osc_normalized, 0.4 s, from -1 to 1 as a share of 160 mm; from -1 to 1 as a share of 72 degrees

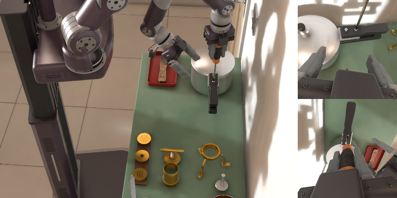R 512 -70 292, 0 0 -100, -99 -15 0, 30. L 434 -12 176, 65 -35 -67, -47 -88 -1, 93. Base. Camera 185 -1315 1534, 4 65 -76, 100 -9 -2

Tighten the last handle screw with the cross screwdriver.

[0.004, 0.006, 0.064, -0.002, -0.001, 0.111, 0.56, 0.002, 0.000, -0.001, 0.000, 0.000, 0.000, -0.97, 0.000, 0.000, 0.000]
